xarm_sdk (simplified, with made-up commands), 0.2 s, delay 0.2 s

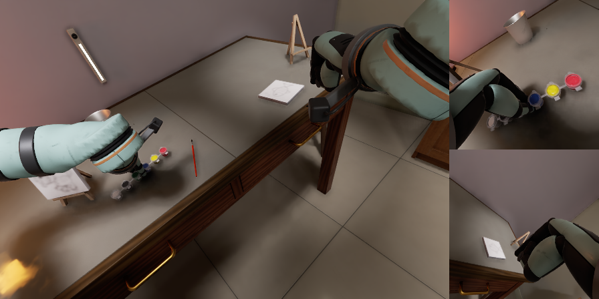R 663 83 168, 45 27 -85, 72 44 53, 0, tips 18 37 67, 14 40 105, 5 37 62. L 485 432 14, 21 -1 -98, -3 -100 0, 0, tips 12 -34 105, 14 -41 105, 6 -37 57. Camera 310 45 364, 58 43 -69, 42 -89 -20
right.set_servo_cartesian([663.5, 82.8, 168.1, 148.1, 0.3, 121.3])
right.set_gripper_position(0)
right.move_thumb(17.8, 37.0, 67.5)
right.move_index(14.4, 40.2, 104.6)
right.move_middle(5.1, 36.8, 62.4)
left.set_servo_cartesian([485.3, 432.5, 14.3, 179.9, -12.1, -1.5])
left.set_gripper_position(0)
left.move_thumb(12.0, -33.7, 104.7)
left.move_index(14.4, -41.2, 104.9)
left.move_middle(5.8, -37.0, 57.2)

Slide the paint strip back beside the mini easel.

right.set_servo_cartesian([663.4, 83.1, 167.9, 148.2, 0.2, 121.3])
right.move_thumb(17.8, 37.1, 67.6)
right.move_index(14.1, 40.4, 104.6)
right.move_middle(5.0, 36.1, 62.3)
left.set_servo_cartesian([488.5, 441.8, 15.3, 179.8, -10.5, 15.5])
left.move_thumb(13.0, -41.7, 103.7)
left.move_index(14.4, -37.2, 103.9)
left.move_middle(5.8, -37.1, 57.1)
